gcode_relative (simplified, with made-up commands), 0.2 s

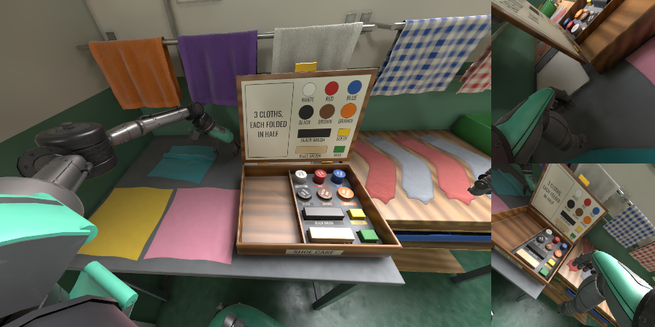R 379 -225 282, 2 0 -100, 87 49 1, 82, tips 15 0 125, 21 96 126, 4 97 125, -12 98 122, -27 95 107. L 593 383 45, 6 12 -99, -44 89 8, 60, tips 15 -9 124, 21 -84 125, 4 -84 125, -13 -85 122, -28 -87 110. Base. Head 26 35. Camera 138 39 491, 65 35 -67, 43 -90 -6

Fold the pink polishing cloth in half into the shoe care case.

T1 G91 G1 X-4.6 Y23.1 Z-8.0 A0.2 B-0.5 C3.7 S80.6
T1 M100 (thumb) 0.0 -4.9 -0.5
T1 M100 (index) 0.0 1.2 0.0
T1 M100 (ring) 0.0 -1.3 0.0
T1 M100 (little) 0.4 -1.2 0.5
T2 G91 G1 X-8.6 Y8.3 Z1.7 A-0.6 B0.3 C-0.4 S60.2
